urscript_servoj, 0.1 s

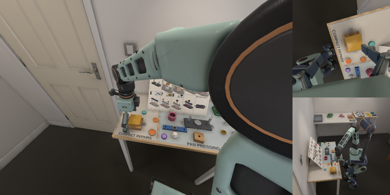R joints -52 12 3 106 -1 62 133, 280 355 115, 0 1 -100, 98 21 0, 138. Torso joints 225. Base. Camera 0 164 552, 72 27 -64, 34 -94 0
servoj([-0.9162, 0.2018, 0.0444, 1.8485, -0.0088, 1.0842, 2.3253])
rq_move(0)
set_torso([0.225])
set_base([0.000, 0.000, 0.0000])

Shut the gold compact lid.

halt
